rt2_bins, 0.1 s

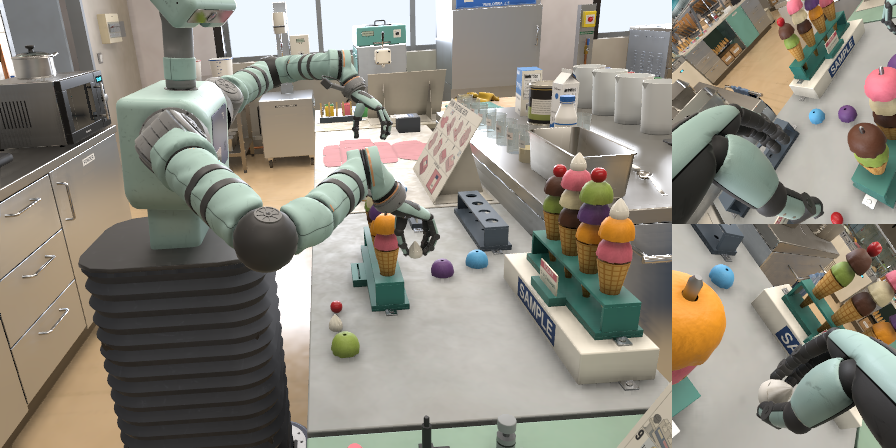R 480 -203 953, 1 0 -100, 98 21 1, 21, tips 13 21 104, 18 54 105, 3 55 105. L 435 218 1094, -9 -18 -98, -90 43 0, 59, tips 13 -4 105, 18 -74 105, 4 -75 106. Base. Camera 317 -1215 1398, 1 94 -35, 100 -3 -6

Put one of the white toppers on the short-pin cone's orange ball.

0 123 136 143 128 128 139 236 128 128 128 128 128 128 128 128 128 128 128 128 128 128 128 70 128 128 128 128 128 128 128 128 128 128 128 128
